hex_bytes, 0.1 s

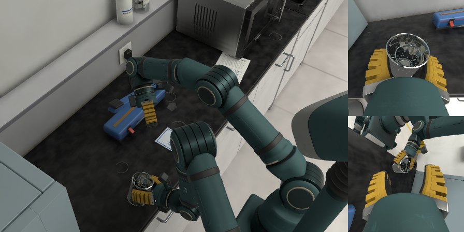R -24 955 796, 26 58 -77, 3 -80 -60, 66. L -47 1105 642, -80 32 50, 59 27 76, 62. Camera 1197, 4 75 66, 100 -5 0

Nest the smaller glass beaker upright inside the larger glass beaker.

80080080080080080042A7D180A7FF7E17DC72C708
